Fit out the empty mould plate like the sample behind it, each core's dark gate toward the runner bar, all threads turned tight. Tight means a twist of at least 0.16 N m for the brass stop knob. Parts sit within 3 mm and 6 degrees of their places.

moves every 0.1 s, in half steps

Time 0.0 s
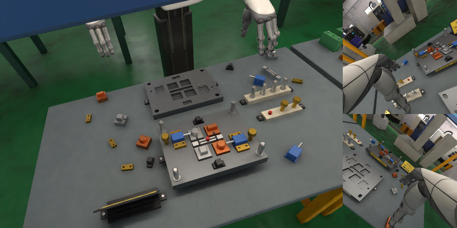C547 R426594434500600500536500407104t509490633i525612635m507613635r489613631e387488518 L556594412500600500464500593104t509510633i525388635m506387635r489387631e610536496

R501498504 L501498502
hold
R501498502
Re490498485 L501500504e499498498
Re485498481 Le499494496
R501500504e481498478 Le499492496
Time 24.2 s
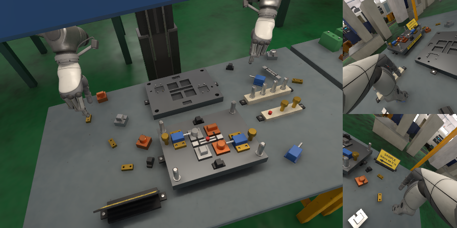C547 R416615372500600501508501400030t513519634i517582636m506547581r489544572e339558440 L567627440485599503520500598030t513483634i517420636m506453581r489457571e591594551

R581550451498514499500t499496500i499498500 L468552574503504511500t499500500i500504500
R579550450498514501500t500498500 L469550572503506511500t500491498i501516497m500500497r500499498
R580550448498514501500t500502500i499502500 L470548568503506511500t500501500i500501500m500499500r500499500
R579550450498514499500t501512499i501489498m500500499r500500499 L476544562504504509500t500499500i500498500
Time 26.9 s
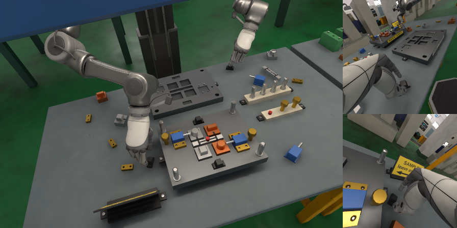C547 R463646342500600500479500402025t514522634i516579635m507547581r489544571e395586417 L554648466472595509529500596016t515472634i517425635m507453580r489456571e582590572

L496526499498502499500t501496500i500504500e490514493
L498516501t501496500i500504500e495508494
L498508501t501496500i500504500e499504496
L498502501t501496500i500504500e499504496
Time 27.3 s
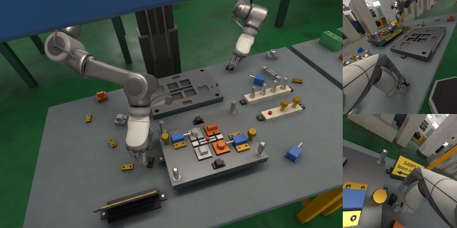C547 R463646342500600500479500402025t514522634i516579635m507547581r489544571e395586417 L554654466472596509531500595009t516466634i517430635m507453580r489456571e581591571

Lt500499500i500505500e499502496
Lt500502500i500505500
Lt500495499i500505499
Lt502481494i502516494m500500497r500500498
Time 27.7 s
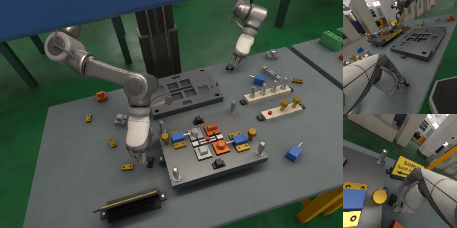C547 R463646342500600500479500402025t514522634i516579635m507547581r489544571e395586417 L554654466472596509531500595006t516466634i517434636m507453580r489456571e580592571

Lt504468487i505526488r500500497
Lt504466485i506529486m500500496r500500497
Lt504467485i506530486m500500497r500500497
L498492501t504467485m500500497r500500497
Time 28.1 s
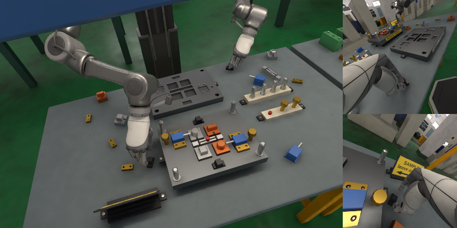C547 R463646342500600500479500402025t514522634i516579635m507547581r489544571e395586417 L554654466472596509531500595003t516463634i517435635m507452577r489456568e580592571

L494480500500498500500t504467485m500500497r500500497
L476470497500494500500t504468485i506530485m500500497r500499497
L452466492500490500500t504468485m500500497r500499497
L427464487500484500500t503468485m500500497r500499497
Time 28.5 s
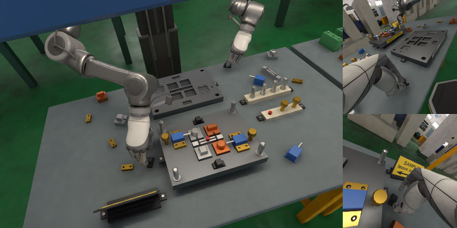C547 R463646342500600500479500402025t514522634i516579635m507547581r489544571e395586417 L549649465471595508526500596003t516462634i517435635m507452573r489455564e576594572

L408466481500478500500t503468485m500500497r500499497e393564494
L396472478498474499500t503468486m500500497e368568489
L392480479498474499500t503468486i506531485m500500497r500499498e354560485
L392488479500474500500t503468486
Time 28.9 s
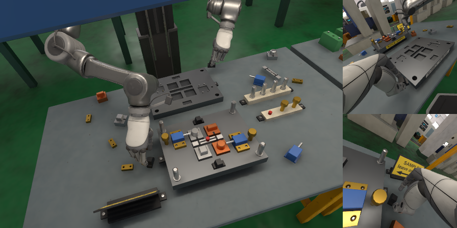C547 R463646342500600500479500402025t514522634i516579635m507547581r489544571e395586417 L528643460470596502509501600003t516462634i517435635m507452569r489454561e549607570

L392494477500474500500t503468485e364530481
L392498477498474499500t503468485e401516484
L394502478498474499500t503468485e430510484
L400502479498474499500t503468486e450508479
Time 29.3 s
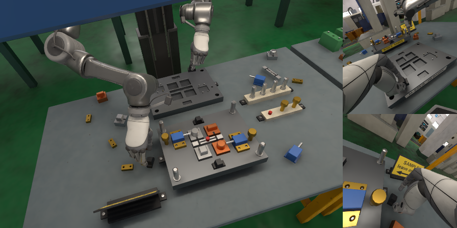C547 R463646342500600500479500402025t514522634i516579635m507547581r489544571e395586417 L504643454471596496488501599003t516462634i517435635m507452568r489454560e526612567

L409500482498478499500t503468486e468510474
L427500487498484501500t503468486e487512473
L452502492499488502500t503468486e503510476
L476502497t503468486e509508482
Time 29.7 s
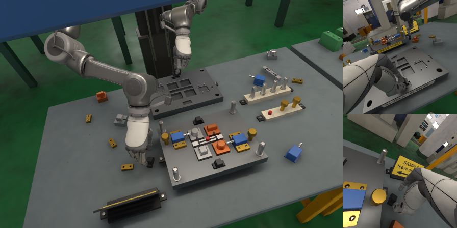C547 R463646342500600500479500402025t514522634i516579635m507547581r489544571e395586417 L488643451472596491476502597003t516462634i517435635m507452568r489454560e521613561

Lt503468485e507504492
L501498502t503468485
Lt503468486
Lt503468486
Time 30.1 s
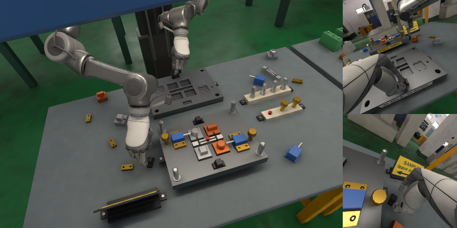C547 R463646342500600500479500402025t514522634i516579635m507547581r489544571e395586417 L487643450472595491474501597003t516462634i517435635m507452568r489454560e522614561

Lt503468486
Lt503468486
L503498503t503468486
Lt503468486
Lt503468486
Lt503468486
Lt503468486
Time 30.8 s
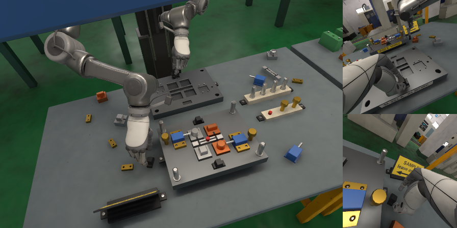C547 R463646342500600500479500402025t514522634i516579635m507547581r489544571e395586417 L487643450472595491474501597003t516462634i517435635m507452568r489454560e522614561

R501500502t500502500i500498500 L502500501498498499500t503468486
R501508502t501505500i500495500 L502504501t503468486e512502495
R502518501500498500500i500495500 L501508502t503468486e526506491
R500524500t501504500i500495500 L503510503499500502500t503468486e528506489
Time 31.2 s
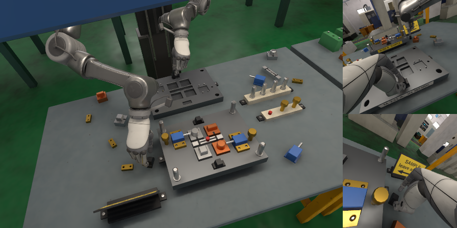C547 R463649341500600500480500402018t515527634i516575636m507547580r489544571e396587417 L487645450472595490473502596003t516462634i517435635m507452568r489454560e524614560

R500528500t501503500i500495500 L503512503t503468486e526504491
R499522502t500503500i500495500 L501512502t503468486e526504489
R499512502t500503501i500494500 L499510502t503468486e525504486
R501504502t500503501i500494500 L499512502t503468486e525504486
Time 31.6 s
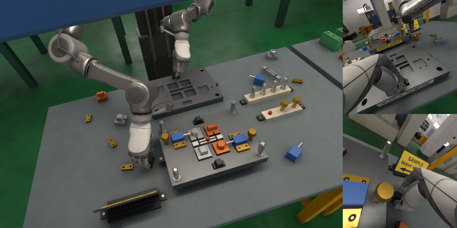C547 R463653341500600500480500402013t515530634i517570636m507547580r489544571e397588418 L487647450471595490473502596003t516462634i517435635m507452568r489454560e530615559

Rt500504500i500494500 L501512502t503468486e522502488
Rt501506500i501493500 L501508502500500500500t503468486e515502492
Rt501506500 Lt503468486
Rt500506498i501492497m500500499 Lt503468486
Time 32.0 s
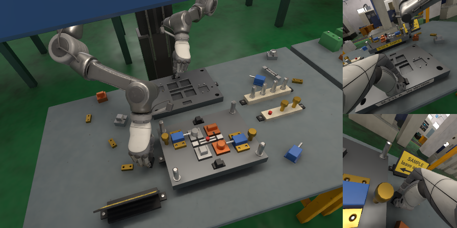C547 R463653341500600500480500402008t516533635i517566637m507547581r489544571e397588418 L487648450471595490473502596003t516462634i517435635m507452568r489454560e533615558

Rt502519494i504479492m500500497r500500497 Lt503468486
R501500502500498500500t503530487i506468485m500500496 Lt502475490i504524490
R502490507500496500500t504534485i507465483r500500497 Lt500491498i501508498
R504474509500494500500t504534486m500500497r500500497 L502502501t500501500i500499500
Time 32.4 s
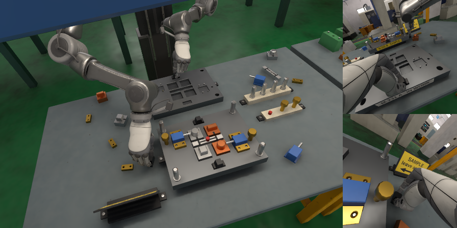C547 R464652342500600500482500402007t516533634i517566636m507547577r489544568e396588418 L487648450471595490473502596004t516463634i517435635m507452568r489454560e533615558

R510448517500486500500t504533486m500500497r500500497e474478488
R514428529500476500500t504533486m500500497r500500497e463468485 L501498502i500499500
R522418540500466500500t504534486m500500497r500500497e458466486 L501486504t500500499i500499500
R525412545500462500500t504533486m500500497r500501497e458462486 L501472502500498500500t500502500i500497500
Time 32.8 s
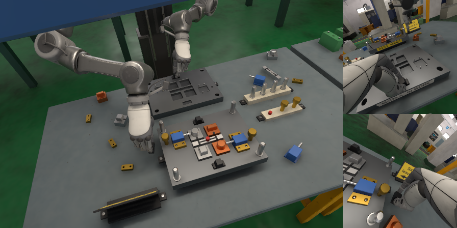C547 R467637348500600499501499400007t516533634i517566636m507547573r489544564e389583416 L487647450471595490473502596007t516465634i517432635m507452568r489454560e533615558

R526410547500458500500t504533486m500500497r500501497e461458484 L510460503501496498500t499507500i500493500m500500502r500501503
R527418550500456500500t504533486m500500497r500501497e465458484 L522456502501490498500t498511500i499490500m500503505r500502506e510504486
R531440557502452501500t504533486m500500497r500501498e468464487 L545470503499478496500t499508500i500493500m500501507r500502508e522504490
R536462563502446501500t504533486m500501497e473470492 L570488502500468494500m500500507r500502507e507498504
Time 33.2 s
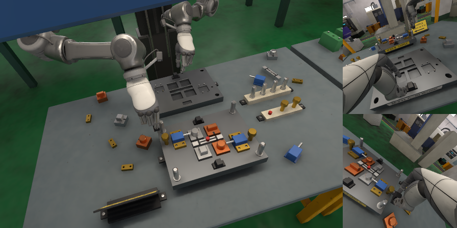C547 R473623359500600499535499406007t516533634i517566636m507547570r489545561e381575413 L495640450475596487462503592020t514475634i516423635m507454574r489456567e535616556

R539484567500440500500t504533486r500502499e474474497 L592500500502458492500m500499506r500501505e487494515
R538500571501438498500t504533486 L604504501502452492500i500501500m500500505r500500503e484496512
R538516571502438499500t504533486 L608508502503450490500m500500502e507502496
R538528569502438499500t504533486 L608508500505448491500m500500502r500500501e509506484
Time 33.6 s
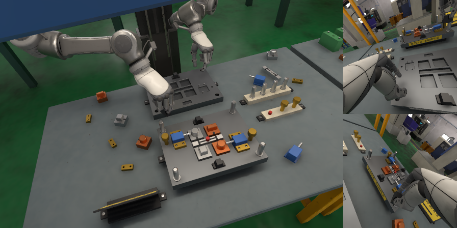C547 R480623372500600499569499427008t516533634i517566636m507548568r489547560e376571413 L514641450484597482436503577021t514475634i517424635m507453579r489456571e534615559

R539534567501440498500t504533486 L611508499505448491500e498506479
R536538569501440498500t504533486 L611508499507448492500e514510467
R536538569502440499500t504533486 L611508499507448492500e517512457
R536536569502440499500t504533486 L611508497509448492500e508514452
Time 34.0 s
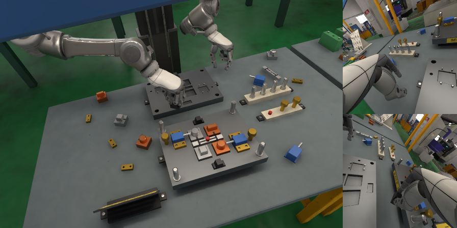C547 R489633388501600499595499470008t516533634i517566636m507548568r489547560e378568410 L542643449497599483410505543021t514475634i517424635m507453580r489457571e537617553

R536536569501440498500t504533486 L611508499509448492500e523512444
R537536567501440498500t504533486 L611506497508448494500e529512437
R534534562500446500500t504533486 L611506497510448495500e515512434
R530530555502452501500t504533486 L611508497510448495500e508512429
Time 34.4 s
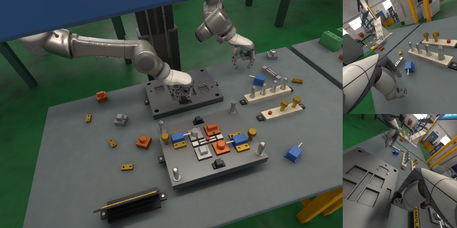C547 R496641402501600499599499512008t516533634i517566636m507548568r489547560e387563404 L566644449506599490400506506021t514475634i517424635m507453580r489457571e541619542

R521520542502464499500t504533486 L611510497509448496500e512510424
R514510525501478498500t504533486 L609510496509450498500e518506422
R506504514500490500500t504533486 L601510498509452498500e522502423
Rt504533486 L588510498509458498500e513500427
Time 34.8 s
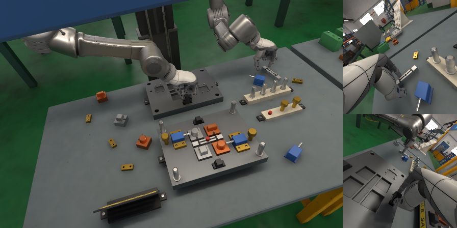C547 R499643407502600500597498526008t516533634i517566636m507548568r489547560e393560401 L589647448508600500405507470020t514475634i517424635m507453580r489457571e544620526

Rt504533486 L563508499506470500500e504500443
Rt504533486 L537504500504482499500
Rt504533486 L518502501
Rt504533486 L506498502501498498500
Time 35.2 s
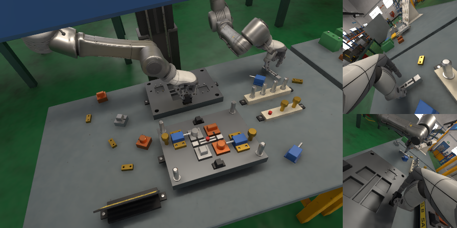C547 R499643407502600500597498526008t516533634i517566636m507548568r489547560e393560401 L597648448508600503409508460020t514475634i517424635m507453580r489457571e546620518

Rt504533486
Rt504533486
Rt504533486
Rt504533486
Rt504533486 L498500501
R501498504t504533486
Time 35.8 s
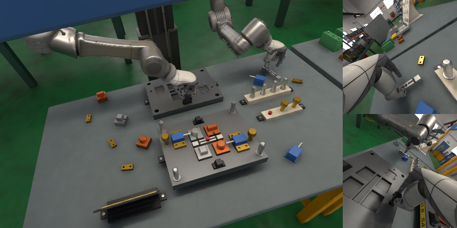C547 R499643407502600500597498526008t516533634i517566636m507548568r489547560e393560401 L596648448508600503409509460020t514475634i517424635m507453580r489457571e546620518

Rt504533486
Rt504533486
Rt504533486
Rt504533486
R500500500502500501500t504533486 L498502499t500497500i499503500
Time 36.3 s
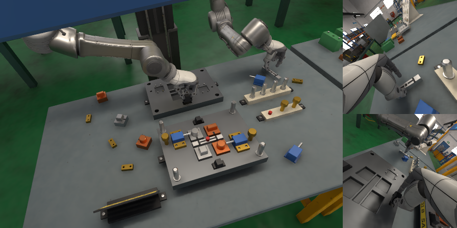C547 R499644407502600500597498526008t516533634i517566636m507548568r489547560e394560401 L596648448508600503409509460020t514475634i517424635m507453580r489457571e545620518

R499502498506500502500t504533486 L497510497500498500500t501496500i500505500
R497504497505500504500t504533486 L497518497500496500500t501496500i500505500
R498506499t504533486 L498522499t501496500i500505500
R499508502t504533486 L500520500i500505500
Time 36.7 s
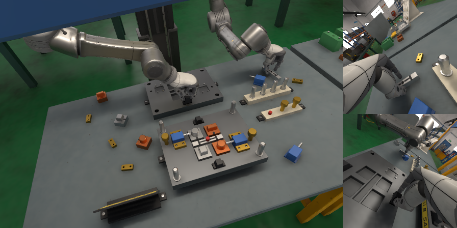C547 R499645406500600503597499526008t516533634i517566636m507548568r489547560e395559400 L596653447508600504410509458013t515470634i517430636m507453580r489457571e544620517

R499510502t504533486 L499512502t501497500i500505500
R499510502t504533486 L499506502t500497500i500505500
R499510502t504533486 L499502502t500497500i500505500
R499508502t504533486 Lt501497500i501505500
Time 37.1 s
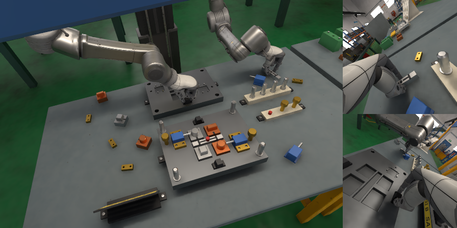C547 R499648406500600503597499526008t516533634i517566636m507548568r489547560e396560400 L596654447508600503410509458007t516467634i517435636m507453580r489457571e544620518

Rt504534486 Lt500496501i500501500
Rt504534486 Lt501496500
Rt504534486 Lt500494498i501508497m500500499
Rt504534486 Lt502483494i504522492m500500497r500499497
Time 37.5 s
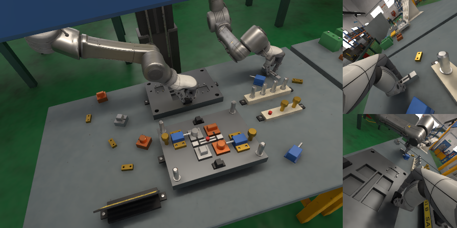C547 R499648406500600503597499526008t516533634i517566636m507548568r489547560e396560400 L596654447508600503410509458004t516465634i517437635m507453580r489457571e544620518

Rt503530488i506470486r500499501 L498492501t503472488i506532485m500500496r500500497
Rt501513495i503487494m500501504r500498504 L494480500500502500500t503469486i506532484r500500497
Rt498493499i500508499m500497507r500499506 L478464498500510500500t504467485i505531484m500500497r500500497
R499500502t498486500i500516500m500499507r500497508 L456448493500522500500t504468486m500500497r500500497
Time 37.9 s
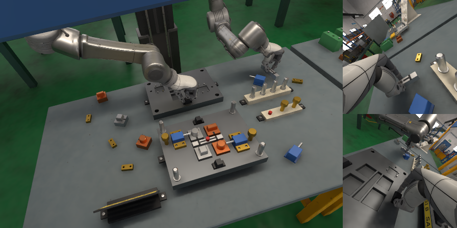C547 R499648406500600503597499526010t515531633i517568635m507547573r489545565e396560400 L593649446508600503407509463002t516464634i518439635m507453576r489456567e543621518

R497492503t498484500i499518500r500498507 L434446489500532500500t504468486m500500497r500500497e497500516
R497480503t498487500m500500502r500499505 L414460488500542500500t504468486m500500497r500499497e493500523
R496466499500502500500t499496500i499504500m500500505 L398476485502548501500t504468486m500500497r500499497e487502530
R490452491500506500500t500501500i500499500 L390488483501552502500t504468486m500500497r500499497e485502529
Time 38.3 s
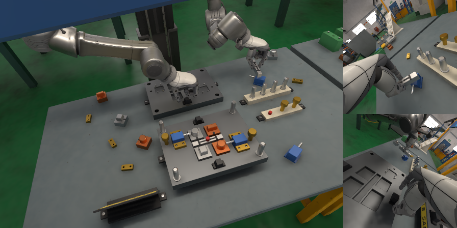C547 R499644406500600503597499525032t513517634i516584635m507547577r489544571e395558400 L576642443509600501401509490002t516464634i518439635m507453573r489455563e541621524

R477452479500512500500 L389496480499552502500t504468486m500500497r500499497e488500528
R459462463500522500500 L389498482499554502500t504468486m500500497e493500525
R446468449500530500500 L389498482499554502500t504468486m500499497r500499499e496500520
R438472440500534500500 L389498482499554502500t504468486r500499499e499500512
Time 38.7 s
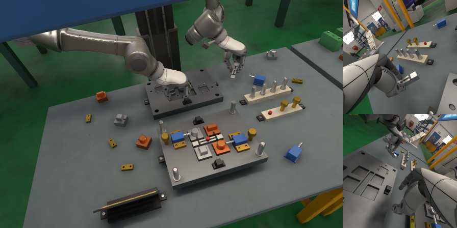C547 R489634396501600503600499507030t513519634i516582635m507547580r489544571e384554401 L549641438509600498406509534003t516464634i518439635m507452568r489454561e539621529

R435474435498534501500 L389498480499554502500t504468486e501500504
R435474435498536501500 L391498481499554502500t504468486e503500497
R437472436498536501500 L391498481499554502500t504468486e503500490
R437474438498536501500 L391498481499554502500t504468486e504500485
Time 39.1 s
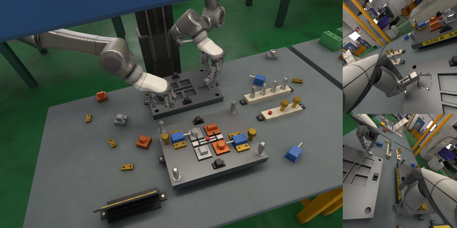C547 R475629381501600502598500480030t513519634i516582635m507547580r489544571e371551406 L525641434507600495427509568003t516464634i518439635m507452568r489454560e540621529

R439478438498536499500 L390498483499554504500t504468486e505500476
R442486441498532501500 L390500483499554504500t504468486e505502470
R450506450499528502500 L397506482499552502500t504468486e503500468
R458536459499524502500 L407514483499546502500t504468486e503498468
